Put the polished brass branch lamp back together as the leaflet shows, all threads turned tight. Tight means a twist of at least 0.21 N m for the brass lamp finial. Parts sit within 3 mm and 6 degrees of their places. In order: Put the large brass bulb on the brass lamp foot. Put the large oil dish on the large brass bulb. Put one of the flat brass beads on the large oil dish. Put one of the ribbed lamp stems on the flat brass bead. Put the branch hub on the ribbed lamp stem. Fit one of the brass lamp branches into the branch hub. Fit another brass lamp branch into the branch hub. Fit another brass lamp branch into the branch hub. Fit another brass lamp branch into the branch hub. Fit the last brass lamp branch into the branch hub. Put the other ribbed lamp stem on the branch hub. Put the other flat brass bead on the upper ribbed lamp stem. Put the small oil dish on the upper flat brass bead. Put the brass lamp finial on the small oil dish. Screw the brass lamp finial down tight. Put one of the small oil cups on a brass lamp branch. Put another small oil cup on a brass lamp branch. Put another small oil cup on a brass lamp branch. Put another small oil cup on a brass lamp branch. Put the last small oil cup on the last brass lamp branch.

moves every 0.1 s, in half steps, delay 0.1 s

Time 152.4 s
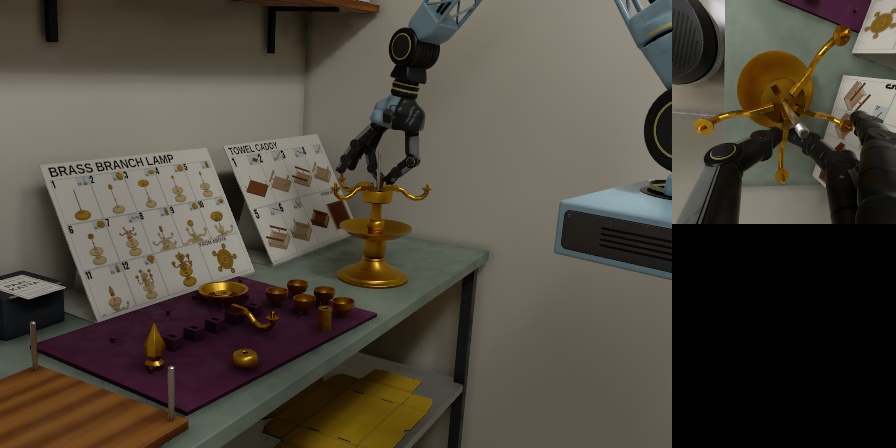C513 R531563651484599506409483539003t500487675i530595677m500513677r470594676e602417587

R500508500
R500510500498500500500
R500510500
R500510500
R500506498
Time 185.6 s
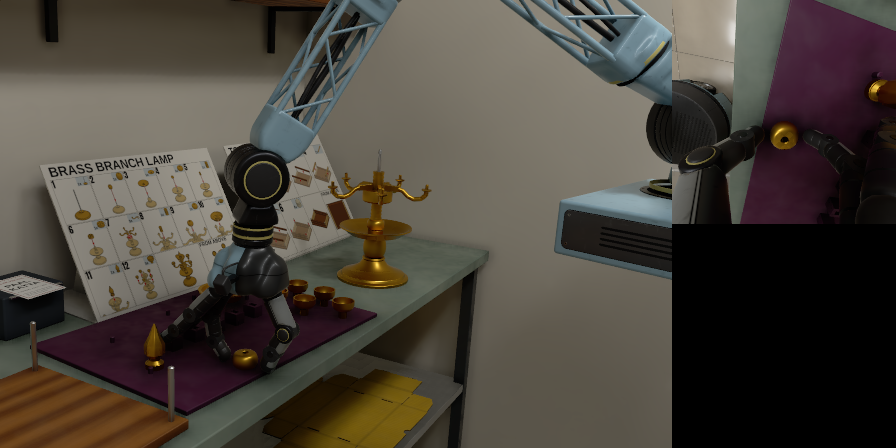C513 R470612511495600502407495537048t500463675i530622660m500534678r470623658e540450526

Rt500511500i500503497m500489500
Rt500511500m500490500
Rt500502500i500503497m500495499r500501499
Rt500508497i500500499m500485494r500498502
Rt500515494i500497503m500474489r500494505
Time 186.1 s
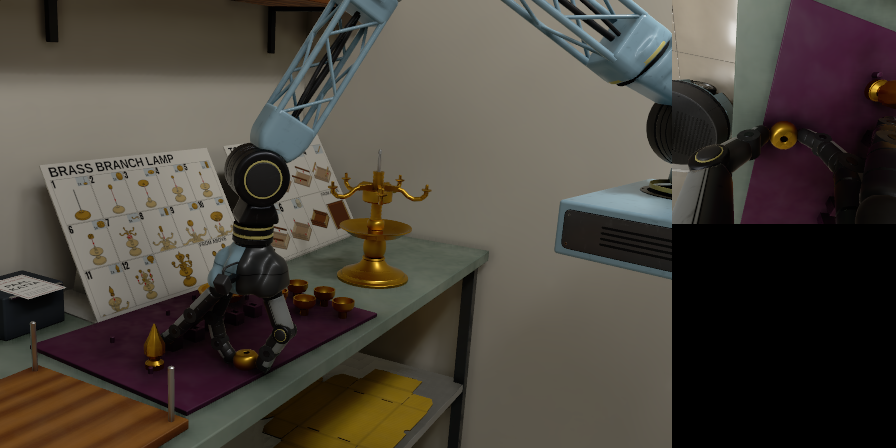C513 R470612511495600502407495537035t500468676i530620661m500527678r470622659e540450526

R500490500t500518493i500494505m500473489r500491507
R500472500t500521493i500494505m500473490r500491507
R503446508i500493505r500494504
R509426521r500498502
R519420545t500517495i500496503m500475491r500499500
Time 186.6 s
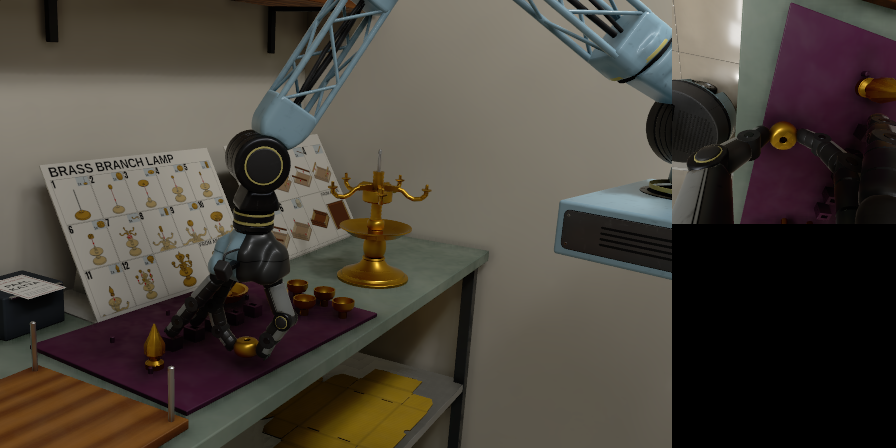C513 R471603513495600502407495537033t500470675i530610669m500526678r470607671e544444528

R529432572t500519494i500495503m500472489r500501499
R539446589i500496502r500498501
R541452596i500499501r500494503
R541450594i500497502
R541450594i500496502r500495503
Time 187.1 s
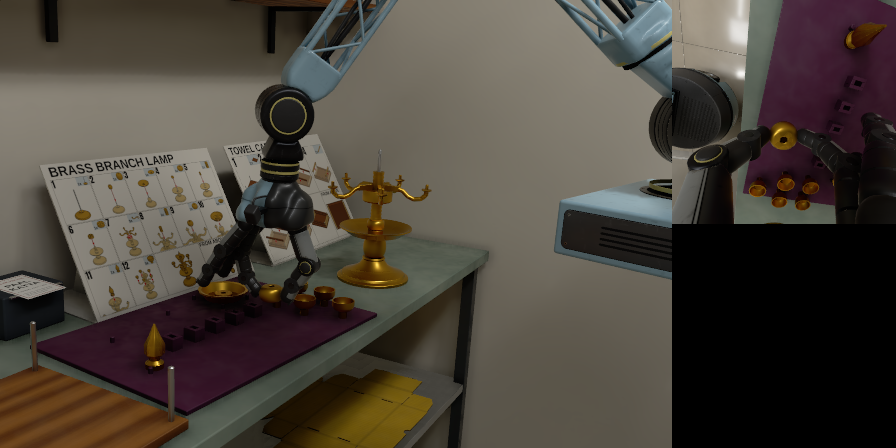C513 R479588534495600502407494537033t500470675i530607671m500526678r470603673e557430541

R541450596500498500500i500499501r500495502
R541452596i500499500
R541452596
R541452594i500502498r500496501
R541450594
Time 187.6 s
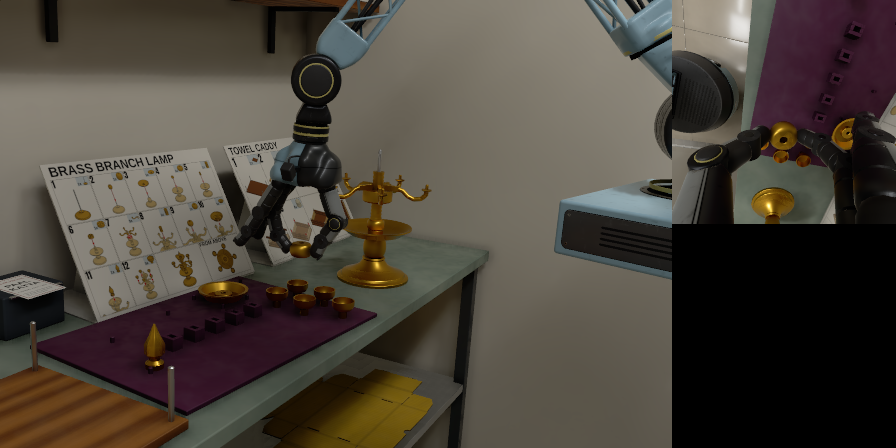C513 R490576558494600502407494536033t500470675i530599676m500526678r470597675e571421553

R539450593
R541452596
R541452596500498498500e555480541
R541452594
R539450595
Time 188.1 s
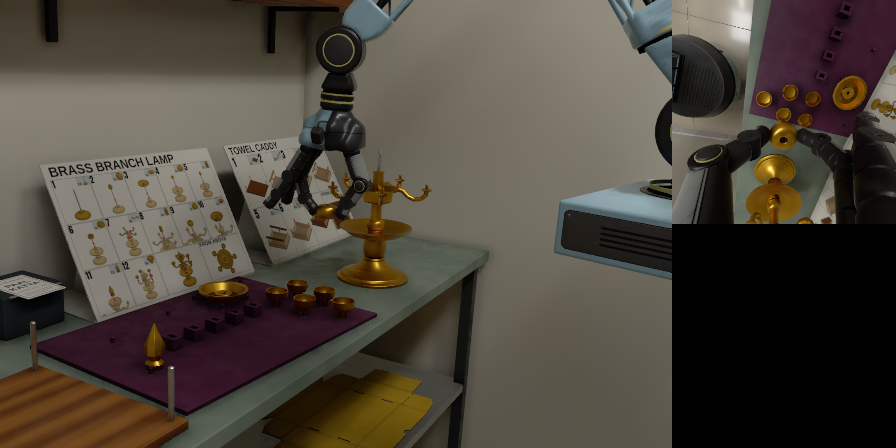C513 R501564582495600502407494535033t500470675i530601674m500526678r470594676e585415563

R539452593
R539452593500500500500
R541452596
R541450596
R541452594
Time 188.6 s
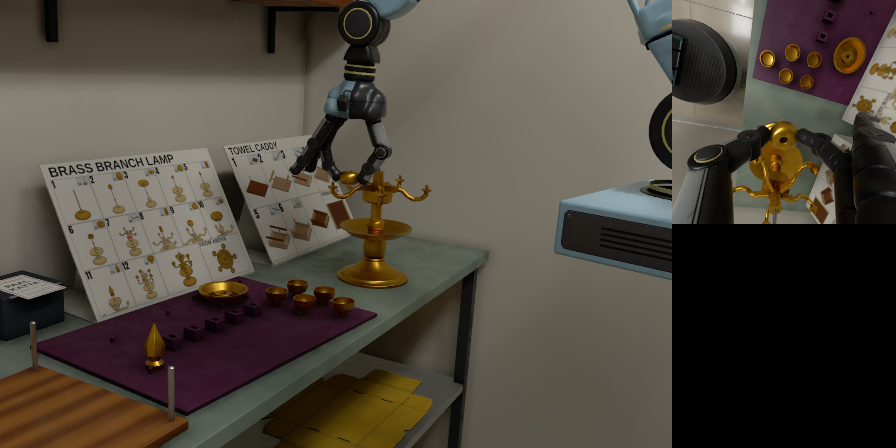C513 R511552606494600502407494535033t500470675i530601674m500526678r470594676e597411568

R541452594500498498500
R539452593
R539452595
R539454593500500500500
R539458589
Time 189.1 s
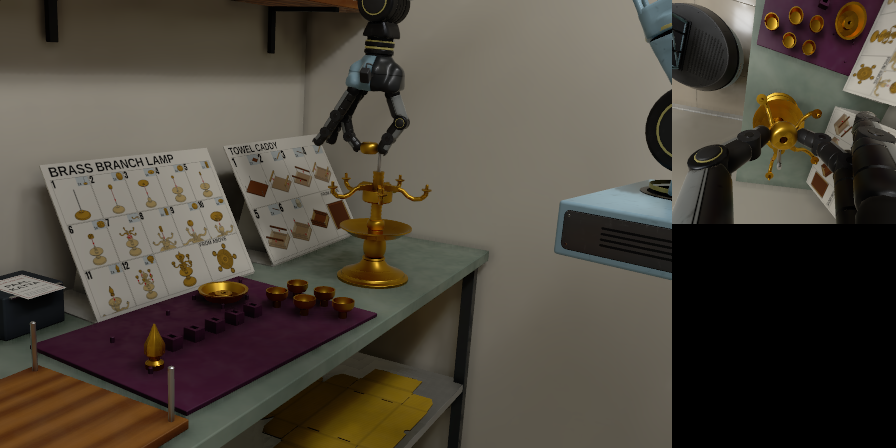C513 R521540630495600502406495534033t500470675i530601674m500526678r470594676e605409573

R531476572
R520502549
R511518524
R503512508
hold
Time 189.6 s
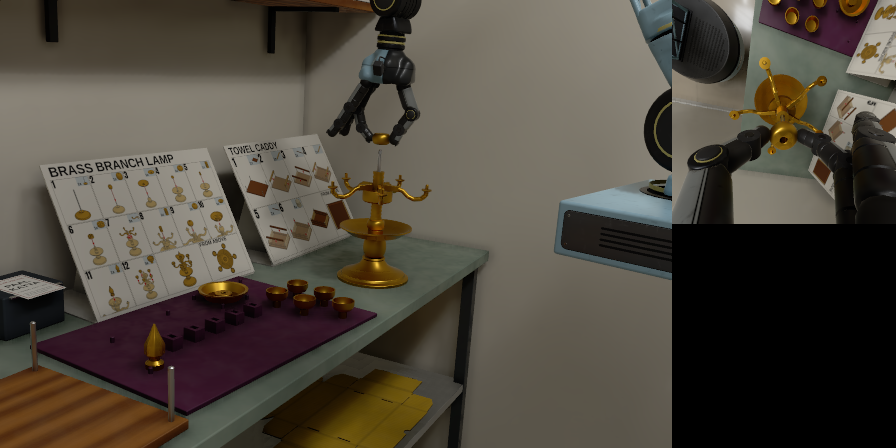C513 R526539641495600501406495534033t500470675i530601674m500526678r470594676e606411577

R500496500
hold
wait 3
R500502500
R498506500
R498510500502498498500
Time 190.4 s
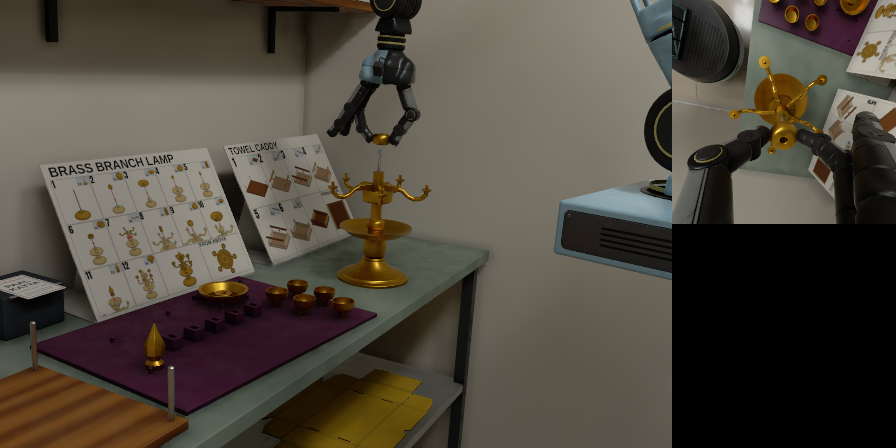C513 R526540641495600502406495534033t500470675i530601674m500526678r470594676e606411578

R498510500
R500508498
R500508498
R500508500
R500510500
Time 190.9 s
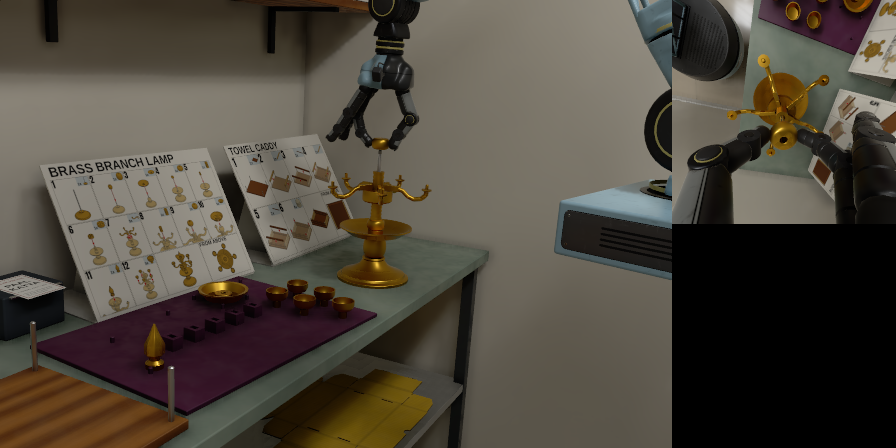C513 R526542641496600503406495533033t500470675i530601674m500526678r470594676e605411578

R500508500
R500508500
hold
hold
hold
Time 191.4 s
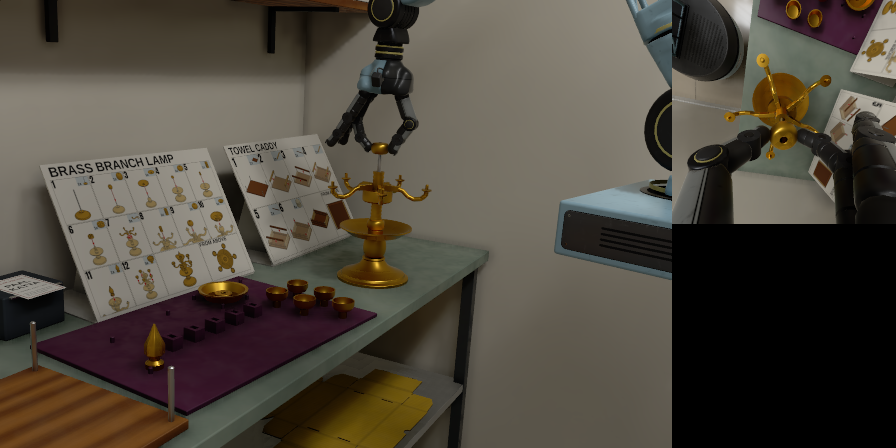C513 R526544641496600503406495533033t500470675i530601674m500526678r470594676e604412579

R500514498
R500528498
R500540500
R500538502
R502532500
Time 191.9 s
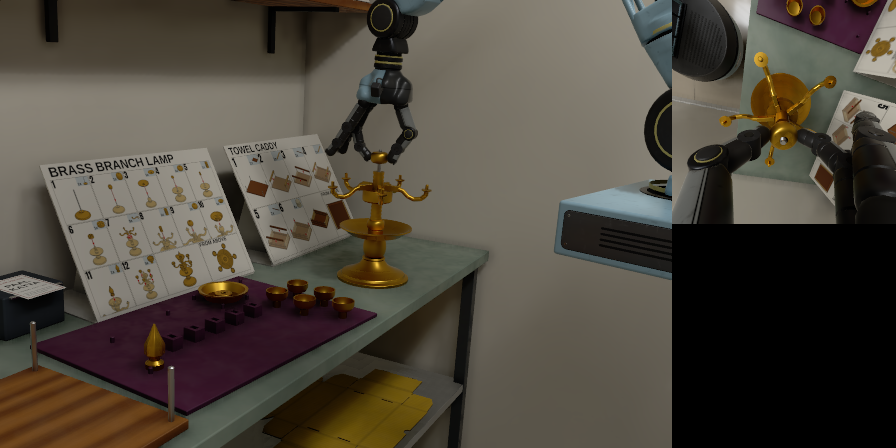C513 R526551641496600503406495533033t500470675i530601674m500526678r470594676e602414582

R502522500
hold
hold
R500502500
hold
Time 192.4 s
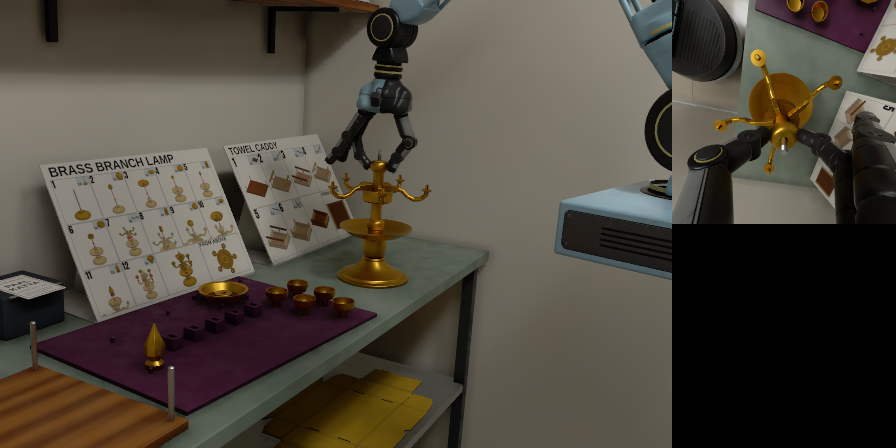C513 R526554641496600503406495533033t500470675i530601674m500526678r470594676e601415582

hold
Rt500510497i500504498m500485495
Rt500499500i500501500m500499500
R500500500m500501500
hold
Rt500499500
Ri500503498m500501500r500502499
Rt500495500i500507496m500506500r500507497
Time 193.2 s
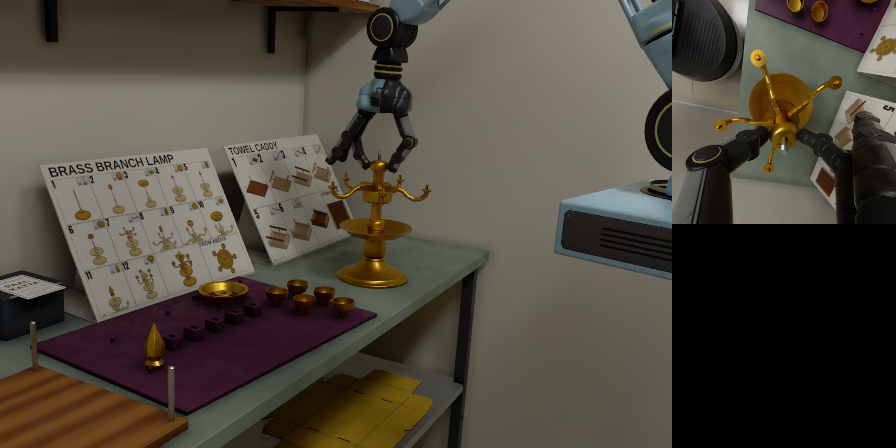C513 R526554641496600503406495533038t500468675i530600675m500529678r470594676e601415582

Rt500492500i500513492m500508500r500515492
Ri500517488m500506500r500521488
Rt500499500i500512492m500501500r500517489
R500486500t500498500i500514489m500502500r500512492
R500466500t500495500m500506500r500509493
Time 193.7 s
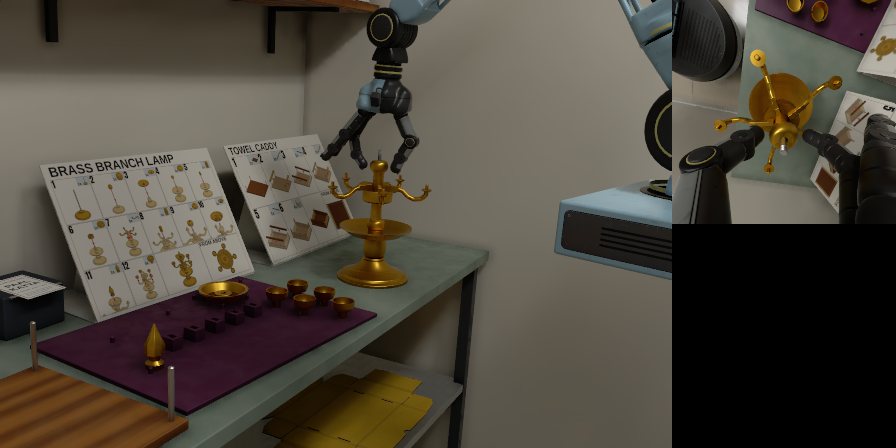C513 R526553641496600503406495533050t500462676i530616665m500535678r470617663e601415582

R495438495500496500500t500491500m500509500r500507495
R485420488500488500500t500489500i500504496m500511500
R461446471500478498500t500488500m500511500r500502498
R435496452498472498500t500488500i500502498m500512500
R419544442498470498500t500488500m500512500
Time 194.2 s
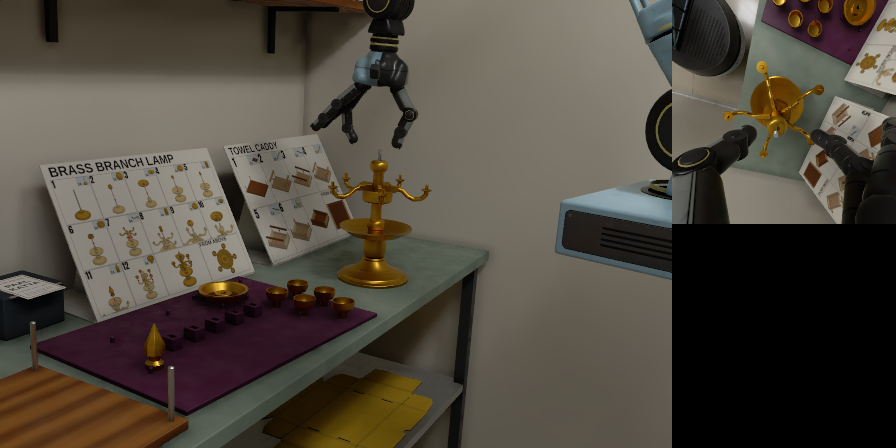C513 R519541636496600502402496521079t500448676i530624657m500550678r470624658e602412578

R415562439498472500500t500488500m500512500
R421566440500474500500t500488500m500511500
R421566440500474500500m500508500
R420566442500474500500
R420564442500476502500
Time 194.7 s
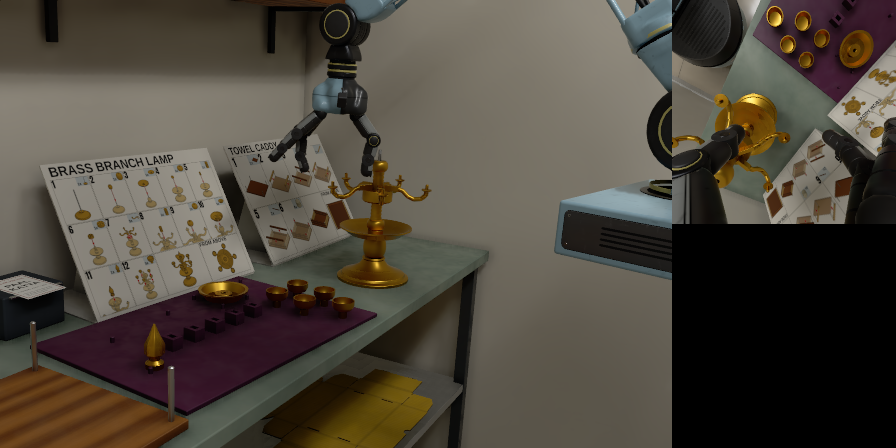C513 R498558621497600501400497497108t500434676i530625657m500565678r470624657e586422582

R422564442500476502500
R422566442500474502500
R420566442500474500500
R421566440500474500500
R423566440500474500500
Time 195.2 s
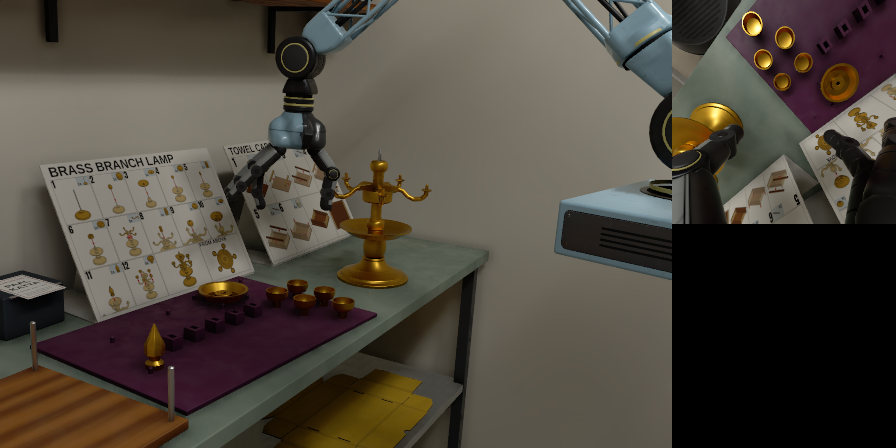C513 R477574606498600499403498475109t500433676i530625657m500565678r470624657e568436584

R422566442500476502500
R422564444500476502500
R420564442500474502500
R424566444502476502500e436572492
R432568449502478502500
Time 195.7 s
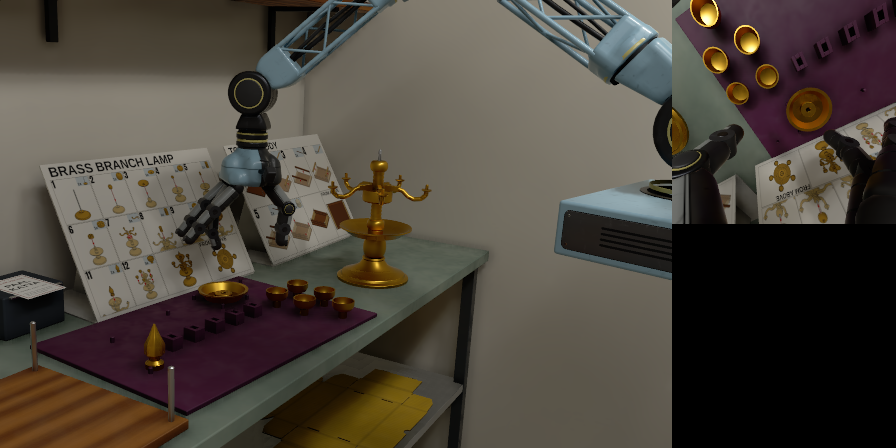C513 R457591591499600499411498454109t500433676i530625657m500565678r470624657e551453582

R452562464500484502500
R472554478500490502500
R491534493
R498514500
hold
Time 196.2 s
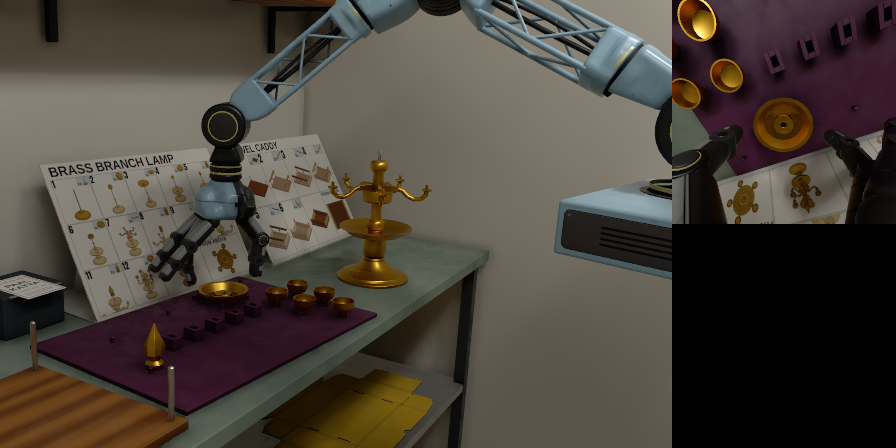C513 R450603586498600499415498447109t500433676i530625657m500565678r470624657e543464581

hold
hold
R502514502
R502528502
R502538502
R500534502
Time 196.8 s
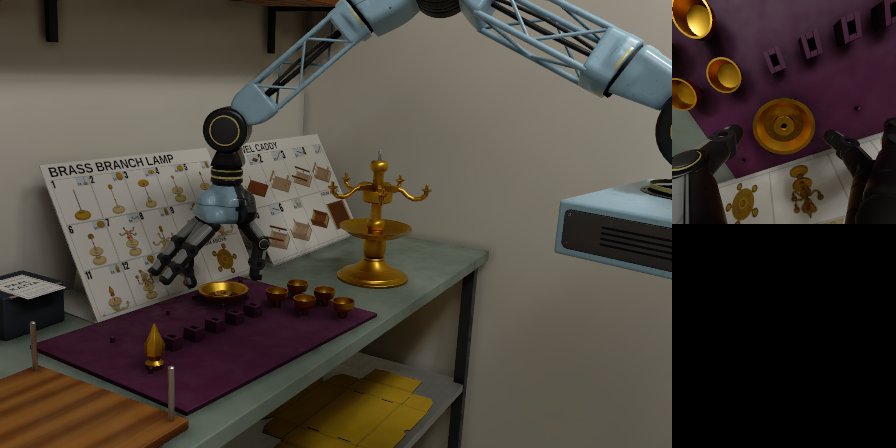C513 R450606586498600499415498447109t500433676i530625657m500565678r470624657e542466582

R500520500
R500508500
hold
hold
hold
Rt500505500m500499500
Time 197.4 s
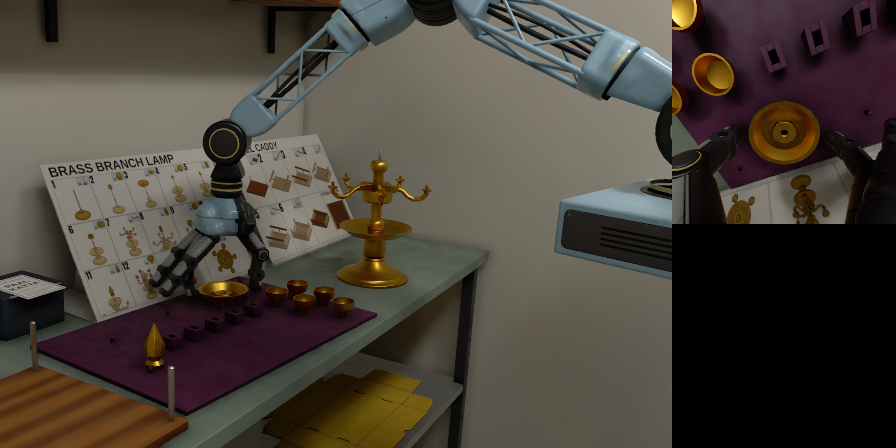C513 R450610586498600499415498447109t500433676i530625657m500565678r470624657e541468582

Rt500509500m500495500
Rt500511500m500492500
Rt500509500m500490500
Rt500506500m500489500
Rt500494500m500499500
Rt500499501i500497503m500493500r500497503
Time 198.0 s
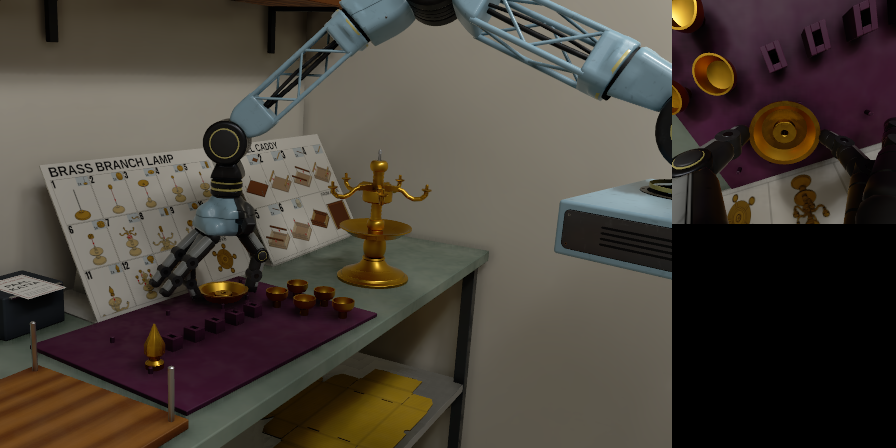C513 R450610586498600499415498447092t500442676i530625657m500557678r470624657e541468582

Rt500505500i500493506m500485499r500493506
R502496500t500510500i500493506m500481498r500493506
R502482500i500492506m500484499r500492506
R502460502t500515499i500492506m500479498r500492506
R509430507500504500500t500516499i500492506r500492506
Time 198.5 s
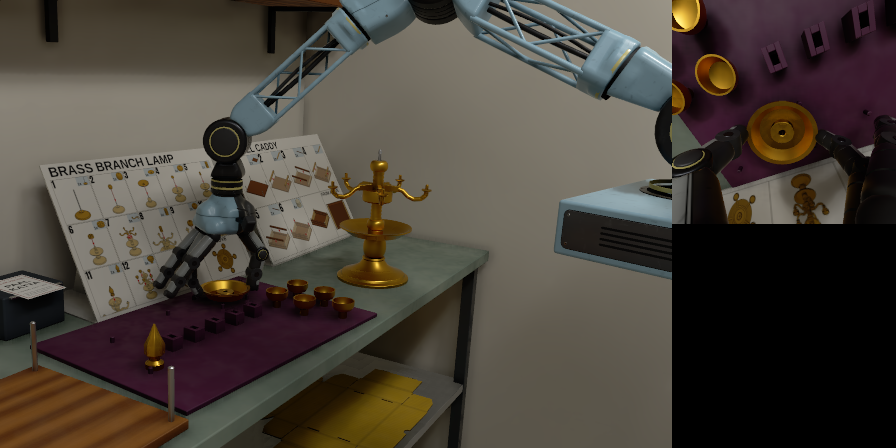C513 R451607586498600499415498447089t500440676i530615665m500553678r470615665e542466582

R522412517500508500500i500492505r500492505
R544410534500514500500i500492505r500492505
R563420546500520500500i500492505m500478497r500492505
R574426555500524498500i500492505r500492505
R576426554498526498500i500494503r500493504
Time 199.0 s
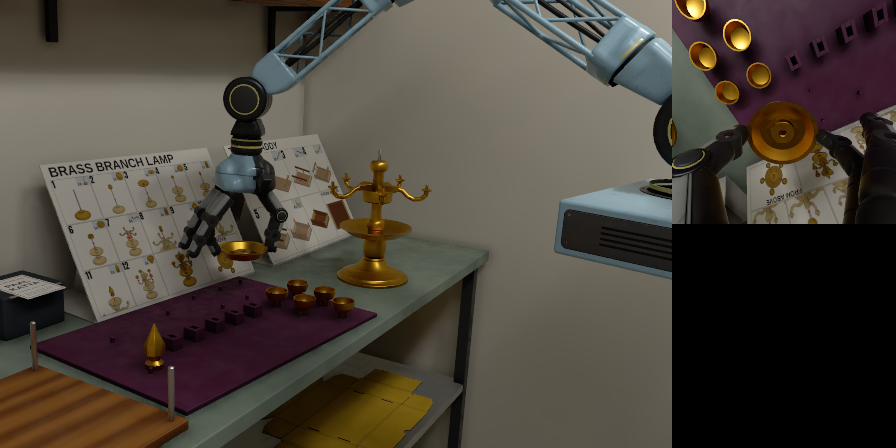C513 R462587595497600500409497459088t500441676i530603673m500553678r470603673e555448583

R574426553498524498500
R574428553500524498500
R574428555500524498500i500497501r500498501
R574428553500524498500
R574428555500524498500i500496501
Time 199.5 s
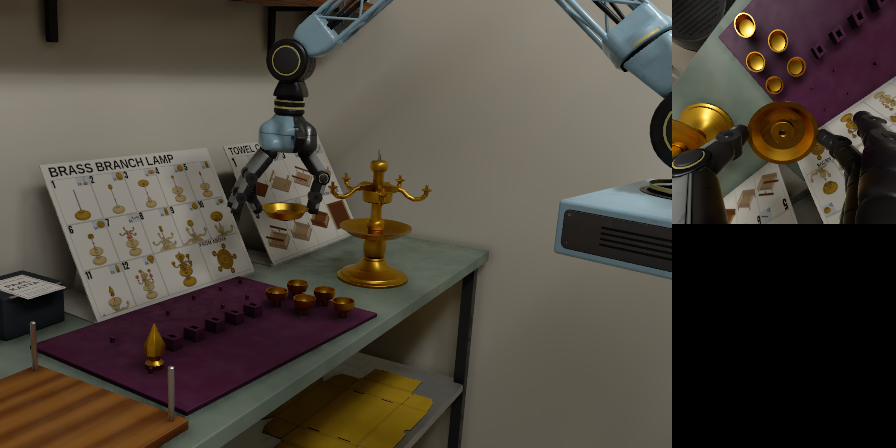C513 R481569608497600500402497479088t500442676i530597675m500553678r470598675e573431584

R574428555498526500500
R574428553498524500500
R574426553500524498500
R572428553500524498500
R570428553500524498500
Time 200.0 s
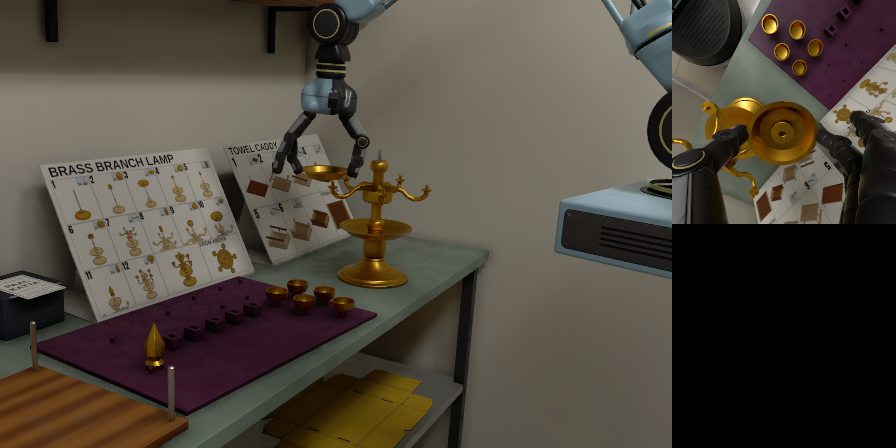C513 R500551622497600501400497501088t500442676i530594676m500553678r470597676e590419581

R574430555498524498500
R574428555500524498500
R574428553500526498500
R572434551500526498500
R567460548500526500500
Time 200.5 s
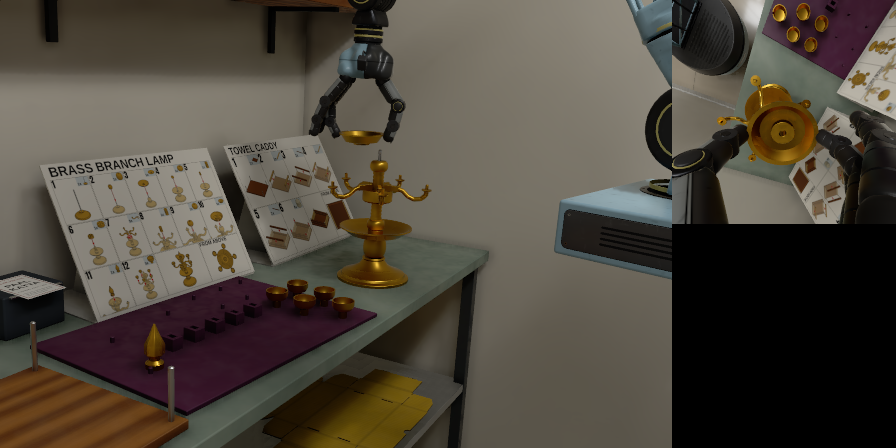C513 R519533635497600501403497523088t500442676i530594676m500553678r470597676e604410576

R555492543500522500500
R533522524498514498500
R513534510498506498500
R500526500
R498508498502500500500
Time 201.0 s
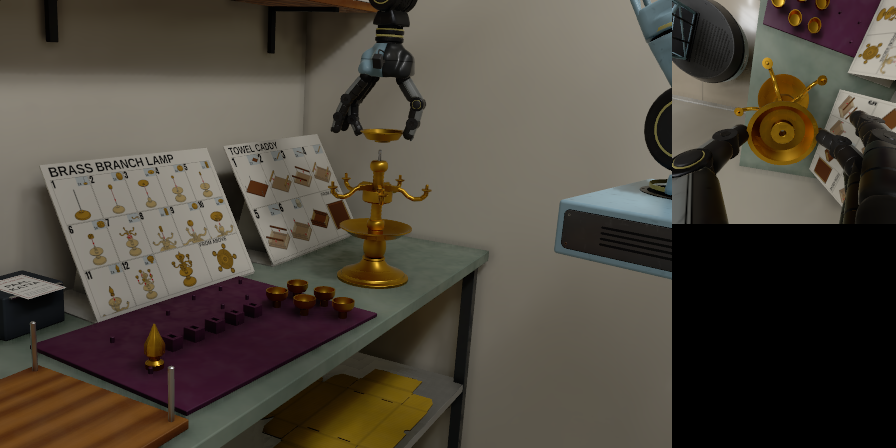C513 R526537641498600500406498534088t500442676i530594676m500553678r470597676e606411577

R500498498
hold
hold
hold
R500500500
R498506500500500502500
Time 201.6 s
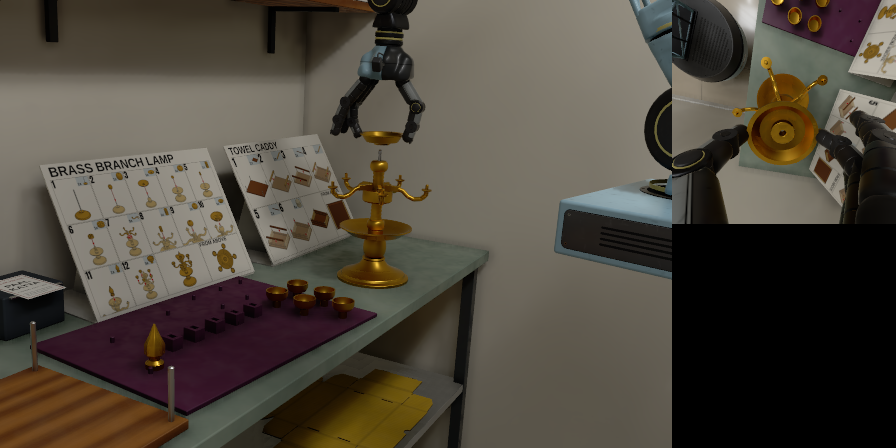C513 R526537641498600501406497534088t500442676i530594676m500553678r470597676e606410577

R498508502
R498508502498500502500
R498508502
R500510500
R500508500
